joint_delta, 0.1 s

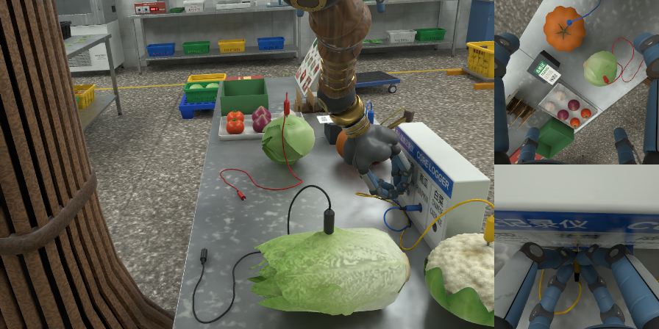R joints 10 87 -128 91 45 -52 -121, 760 44 73, 53 5 -85, -54 -76 -37, 15, tips 0 -16 176, 13 0 175, 2 19 177, -17 -2 177. L joints 63 97 -80 102 99 -98 130, 665 385 456, 0 0 -100, 0 -100 0, 195, tips 0 110 179, 110 0 179, 0 -110 179, -110 0 179. Torso joints 442. Camera 478 -913 571, -7 91 -41, 100 5 -5

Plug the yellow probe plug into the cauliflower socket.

R500500500498500501499498t500499501i500500500m498498499r502502499
